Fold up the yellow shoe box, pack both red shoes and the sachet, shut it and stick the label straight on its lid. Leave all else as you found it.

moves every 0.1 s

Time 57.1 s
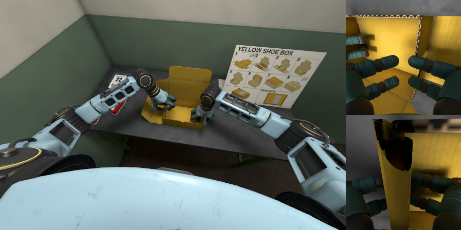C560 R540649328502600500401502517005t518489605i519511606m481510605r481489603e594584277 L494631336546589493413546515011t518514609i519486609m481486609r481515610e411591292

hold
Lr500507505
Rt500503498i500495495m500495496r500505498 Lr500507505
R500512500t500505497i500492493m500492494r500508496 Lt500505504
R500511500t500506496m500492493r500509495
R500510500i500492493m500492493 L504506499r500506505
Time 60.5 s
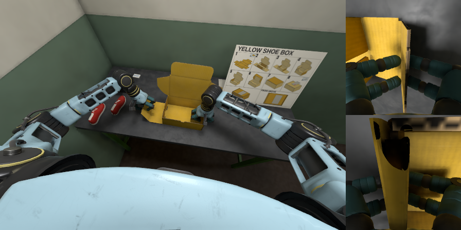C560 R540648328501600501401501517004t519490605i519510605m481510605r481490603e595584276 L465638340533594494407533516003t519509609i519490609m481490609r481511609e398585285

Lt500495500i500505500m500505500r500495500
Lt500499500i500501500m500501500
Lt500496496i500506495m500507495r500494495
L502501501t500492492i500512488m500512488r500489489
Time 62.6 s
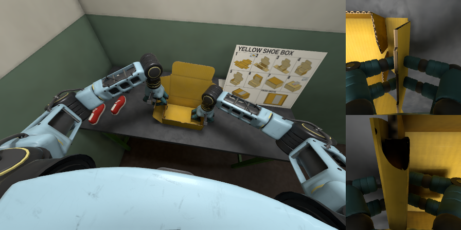C560 R540648328500600501401500517004t519490605i519510605m481510605r481490603e595584275 L480621338495600501402495517000t519506608i519493608m481493609r481506607e416580303

L531493495e524483518
L527496496t500496498i500508494m500508494r500495497e519485514
Lt500499499i500503498m500503498r500498499e511491508
Lt500501500i500499500m500499500r500501500
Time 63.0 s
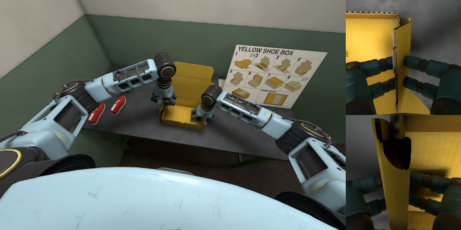C560 R540648328501600501401501517004t519490605i519510605m481510605r481490603e595584276 L488619336491600501402491517000t519507608i519492609m481492609r481507608e423575308

L502500501t500503500i500497500m500497500r500503500
L498500501t500505500i500495499m500495499r500505500
L491500502500500496500t500515501i500484499m500484499r500518501
L482500503499500492500t500521504i500480503m500480503r500523504
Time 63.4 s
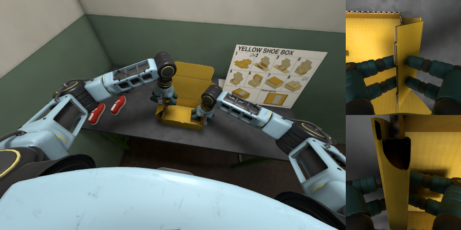C560 R540648328500600501401500517004t519490605i519510605m481510605r481490604e595584275 L488619336492600501402492517006t519511608i519488609m481488609r481510608e422575307

L471501505498500486500t500516504i500485503m500485503r500516504
L463501507496500482500t500508503r500508503
L461499507496500478500t500501501i500498501m500498501
L463496507495500477500
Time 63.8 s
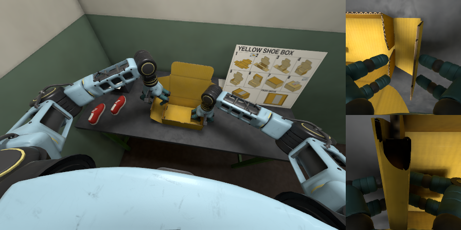C560 R540648328501600501401500517004t519490605i519510605m481510605r481490604e595583275 L478619338511599498402511517039t519528612i519472612m481472612r481528612e407575300

L465494506496500477500
L467495506496500477500
L467502506496500477500
L469510506496499476500
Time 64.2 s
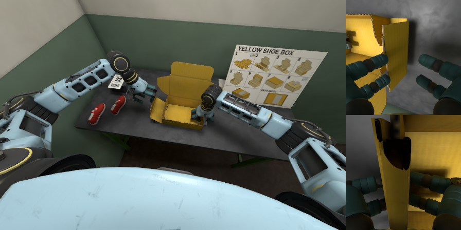C560 R540648328501600501401501517004t519490605i519510605m481510605r481490604e595584276 L467618340536593493409537516040t519528612i519472612m481472612r481528612e394573290

L481520505496499477500
L497527502496499478500
L518528498497500482500
L534524494498500487500e509516501
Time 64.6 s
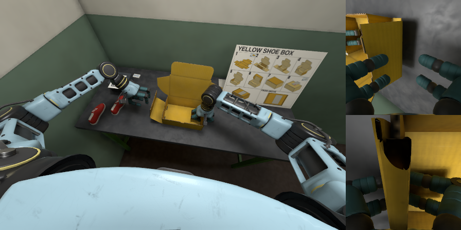C560 R540648328501600501401501517004t519490605i519510605m481510605r481490604e595584276 L464623340556582490419557514040t519528612i519472612m481472612r481528612e390576283

Re499501500 L544516493
L548511492
L548507492
L546506492
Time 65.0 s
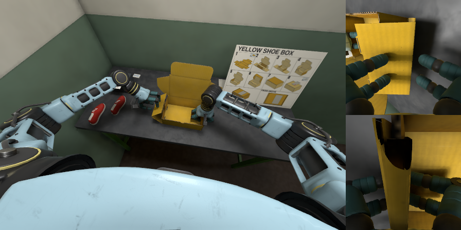C560 R540648328501600501401501517004t519490605i519510605m481510605r481490604e595583276 L479629338563577489424564513040t519528612i519472612m481472612r481528612e396580286

L539505493
L531504495500500501500
L522506496501500507500
L516508497503500515500
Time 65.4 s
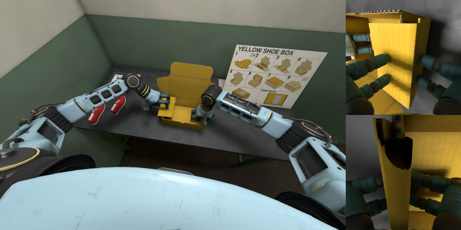C560 R540648328501600501401501517004t519490605i519510605m481510605r481490604e595583276 L490631336562578489423563513040t519528612i519472612m481472612r481528612e401584290

L510511498504500520500
L506513500504499523500
L504514500504499524500
L503515500505500525500
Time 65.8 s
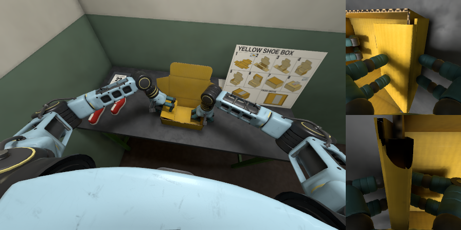C560 R540648328501600500401501517004t519490605i519510605m481510605r481490604e595583276 L492634335545589492412546515040t519528612i519472612m481472612r481528612e407583295

L502516500505500525500
L501517501505500525500
L501518501504500525500
L499519501504500524500r500497497
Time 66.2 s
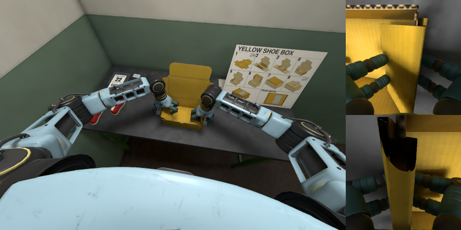C560 R540648328501600500401501517003t519490605i519510605m481510605r481490603e595583276 L492640335516599497403516517040t519528612i519472612m481472612r481528612e417583301

L493518502503500518500
L487515503r500492497
L487514502i500501500m500501500r500498500
L491513501t500497499i500504499m500504499r500498500
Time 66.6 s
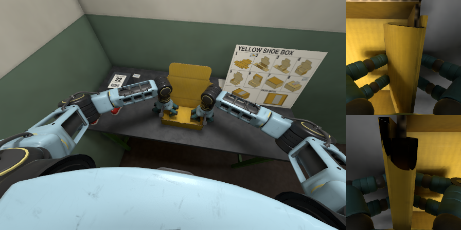C560 R540648328501600500401501517003t519490605i519510605m481510605r481490603e594583276 L489645336501600500401501517039t519528612i519472612m481472612r481523610e421583302

L496512501t500496498i500506498m500506498r500498499
L498510500i500506498m500506498
L499508500t500497499i500506498m500506498r500497498
Lt500496497i500506496m500506496r500495496
